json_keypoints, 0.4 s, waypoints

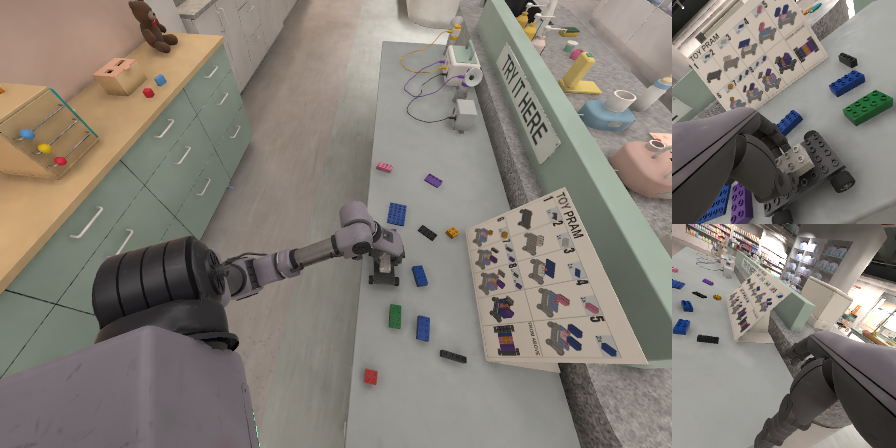R 411 -301 190, 11 24 -96, 94 30 18, 96, tips 15 -12 123, 26 105 124, 5 106 125, -16 106 122, -40 102 103. L 448 305 59, 1 -3 -100, -89 45 -2, 26, tips 15 -26 124, 22 -67 125, 5 -67 125, -12 -42 56, -28 -39 51. Base. Head 68 57. Camera 186 65 770, 20 50 -84, 93 -37 0
{"right": {"points": [398.0, -330.3, 305.9, 356.4, -318.9, 179.8, 465.0, -283.8, 200.5], "thumb": [15.0, -12.0, 123.1], "index": [25.9, 105.4, 124.4], "middle": [5.0, 106.3, 125.3], "ring": [-16.1, 106.2, 121.7], "little": [-39.7, 102.0, 103.2]}, "left": {"points": [446.9, 309.0, 178.9, 428.1, 315.7, 58.4, 468.8, 295.0, 59.6], "thumb": [15.1, -26.2, 123.8], "index": [22.3, -67.0, 125.3], "middle": [5.0, -66.8, 124.9], "ring": [-11.7, -41.9, 56.2], "little": [-27.6, -39.3, 51.1]}, "base": [0.0, 0.0, 0.000], "head": [1.190, 0.998]}

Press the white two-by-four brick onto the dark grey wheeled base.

{"right": {"points": [397.9, -330.6, 305.9, 356.4, -319.3, 179.7, 465.0, -284.2, 200.5]}, "left": {"points": [447.0, 308.7, 175.0, 434.8, 311.9, 54.7, 462.4, 297.9, 55.4], "thumb": [18.1, -55.1, 113.2], "index": [21.3, -52.1, 120.9], "middle": [5.0, -52.5, 119.4], "ring": [-11.5, -41.9, 56.1], "little": [-27.3, -39.3, 51.1]}}
